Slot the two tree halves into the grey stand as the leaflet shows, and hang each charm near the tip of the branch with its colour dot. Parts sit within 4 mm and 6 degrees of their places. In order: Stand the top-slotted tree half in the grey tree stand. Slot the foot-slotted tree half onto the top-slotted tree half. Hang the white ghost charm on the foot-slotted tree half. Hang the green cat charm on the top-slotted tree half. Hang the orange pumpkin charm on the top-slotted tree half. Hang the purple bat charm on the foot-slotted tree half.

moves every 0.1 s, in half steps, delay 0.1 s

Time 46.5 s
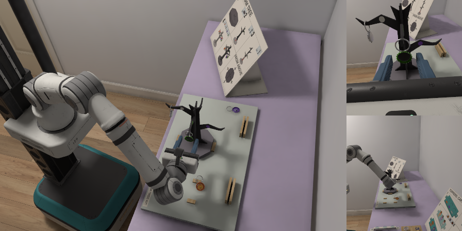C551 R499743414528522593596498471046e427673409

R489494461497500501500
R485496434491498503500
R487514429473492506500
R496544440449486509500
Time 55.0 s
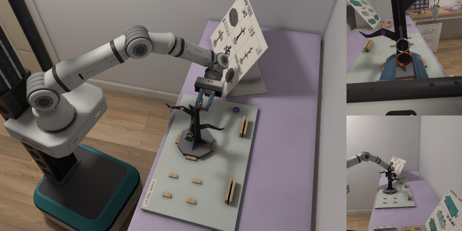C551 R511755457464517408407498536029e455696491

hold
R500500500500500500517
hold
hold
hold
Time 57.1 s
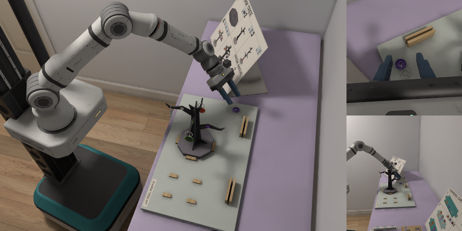C551 R547765476555571455440496420046e442668485

R499528504
R499514502502498501500
hold
hold
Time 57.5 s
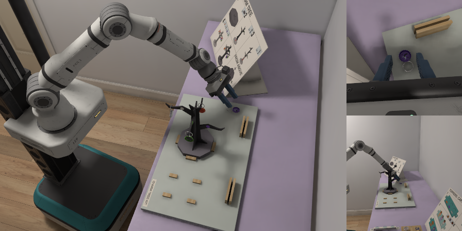C551 R546771478558574465449500414046e442668483

hold
R503508497
R509516492
R516524488500498500500
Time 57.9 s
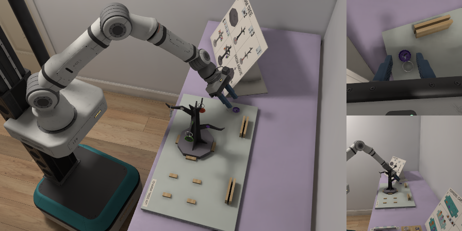C551 R547772477558574466449500414046e442668483

R521528488
R518528489
R514526494500500500495
R508518496
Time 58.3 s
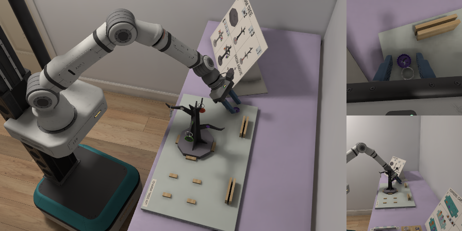C551 R551778475558574466450500413046e446673482

R505512497
hold
hold
hold
R500500500500500500481
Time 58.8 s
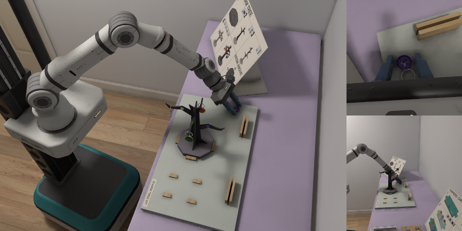C551 R551780474558574466450500413041e448675482

hold
hold
hold
hold
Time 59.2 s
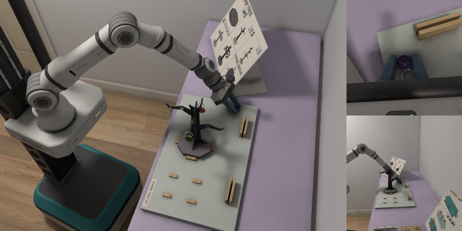C551 R551780474558574466450499413030e448675482

hold
R500490500500500500490
R499476497
R497456482494504505500
R496444461488510511500
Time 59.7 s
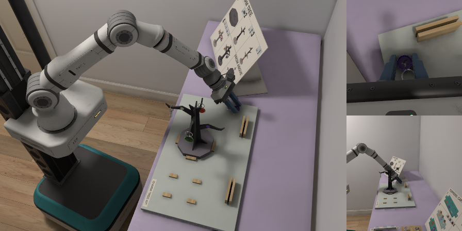C551 R551777474558574466450499414030e447674481

R483452427479520525500
R469470400473528540500
R464484388477530547500
R466492388487530548500
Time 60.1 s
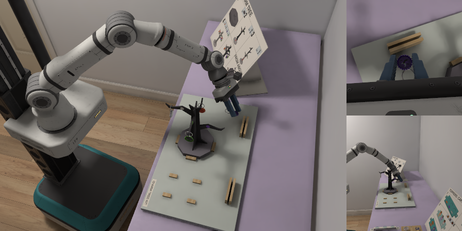C551 R546768458534578448440475424029e446673478

R467490406499526544500
R469486427506522535500
R474484456507516525500
R483490476505510516500
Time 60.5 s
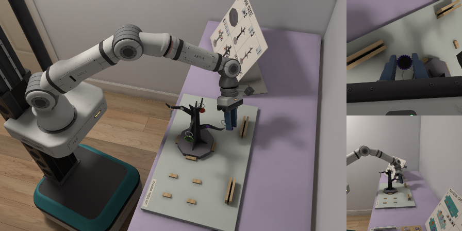C551 R539766440501584445438458434029e452680470

R490496491503504509500
hold
hold
hold
B502500500
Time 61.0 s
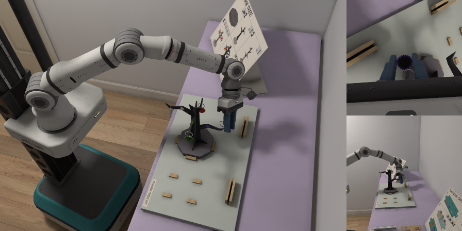C551 R537765438495585448439456434029e453682468

B508500500
B518500499
B527500499
B534500499
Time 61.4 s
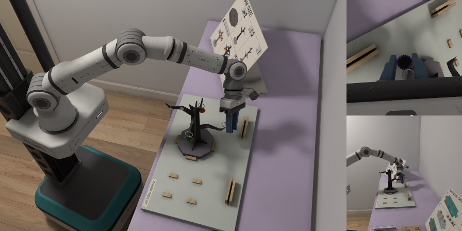C551 R540765436495585447439456434029e456682466

B539500498
B541500498
B541500497
B539500497
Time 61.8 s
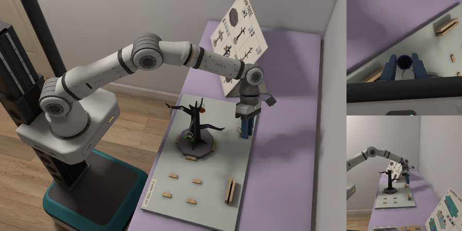C551 R555765429495585448439456434029e470682458

B534500497
B526500496
B516500497
hold
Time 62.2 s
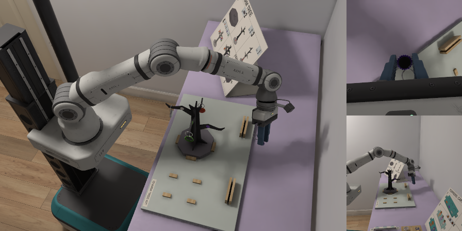C551 R567765422495585448439456435029e483682452

hold
hold
hold
hold
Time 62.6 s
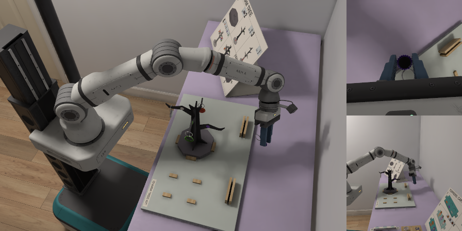C551 R568765421495585448439456435029e484682451

hold
hold
R493498496502502507500 B500500500
R483498493508502515500
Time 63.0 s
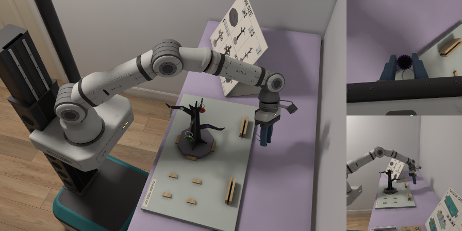C551 R568765421495585448439456435029e484682451

R470496490517504526500
R454492492526504538500
R442484496537502548500
R434478504546498553500
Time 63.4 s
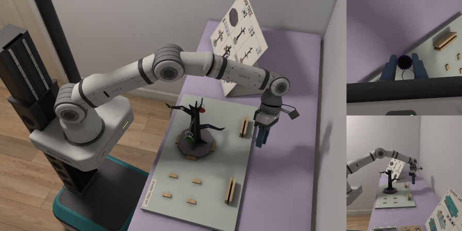C551 R562764420479588458445454430029e486685447

R429470513554496553500
R424464520556494549500
R424464520549494543500
R426468521539494536500
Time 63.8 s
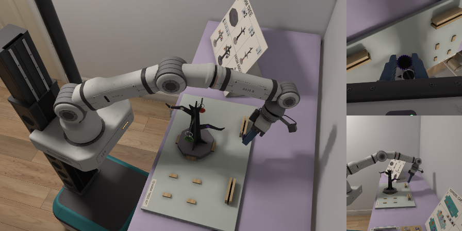C551 R548758422448585490463467413029e487690439

R445480516524498524500
R466490508509500511500
R484498503503500505500
hold
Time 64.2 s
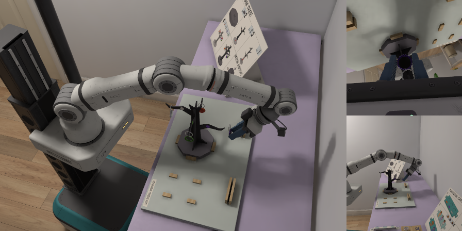C551 R537754426434575504470479407029e485686436

hold
hold
R491504501
R484510503
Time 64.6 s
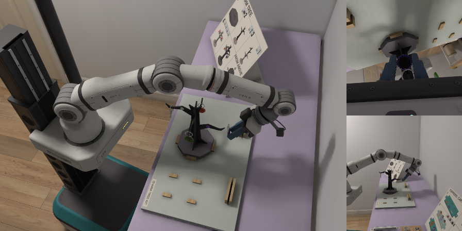C551 R536754426434575505470479407029e485686436

R479514506
R479516508
R479516506
R480514504
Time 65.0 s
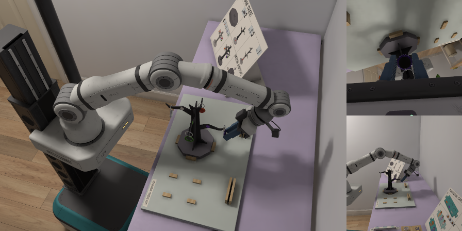C551 R532757427434575505470479407029e484682437

R484512503
R491510503
R497506501
R500504500
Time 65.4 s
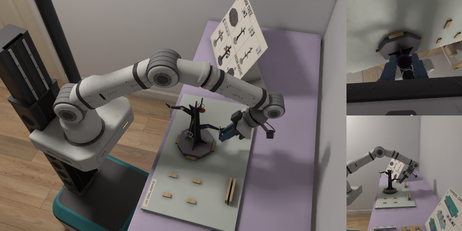C551 R529759428434575505470479407029e482680437

R500504500
hold
R498502499
hold
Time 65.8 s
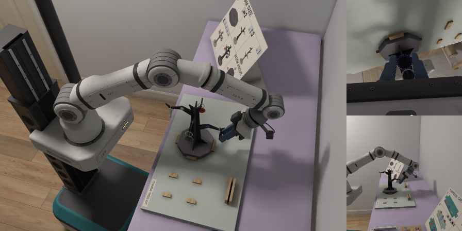C551 R529760428434575505470479407029e483680437

hold
hold
R500500500500500500516
R502498501
R508490501
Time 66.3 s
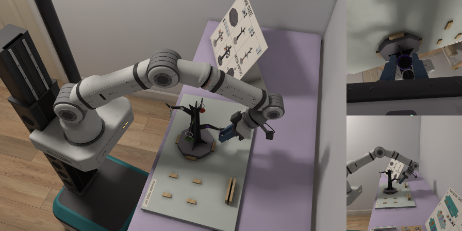C551 R529760428434575505470479407034e483680437

R516480501
R528470498
R535462496
R530468497
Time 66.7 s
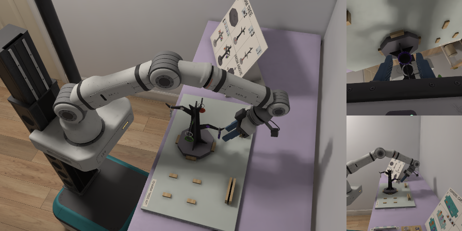C551 R533756428434575505470479407045e484682437

R518482497
R509492499
hold
hold
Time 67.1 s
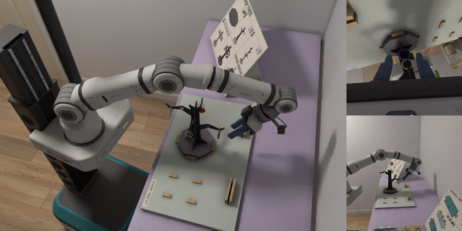C551 R537752427434575505470479407045e486686437

hold
hold
hold
R500500500
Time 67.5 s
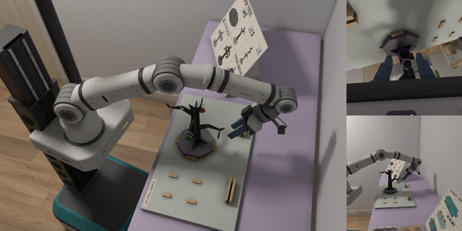C551 R537752427434575505470479407045e486687437

hold
hold
R500500500
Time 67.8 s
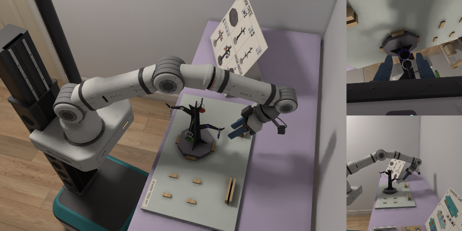C551 R537752427434575505470479407045e486687437

done
